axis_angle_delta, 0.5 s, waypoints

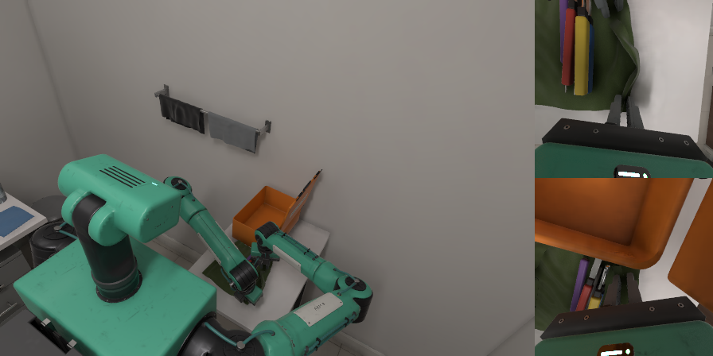R 589 -69 15, 10 0 -100, 43 -90 4, 13. L 433 -90 16, 26 0 -97, -16 -99 -4, 11. Base. Camera -138 -368 1063, 72 33 -61, 49 -87 10

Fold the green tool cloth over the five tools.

right position: -0.2 0.4 -0.3; rotation: 0.54 0.84 -0.07 0.3; gripper: 0.6
left position: 0.1 0.5 -0.2; rotation: 0.99 0.11 -0.06 0.2; gripper: 0.3
base: 0.0 0.0 0.0
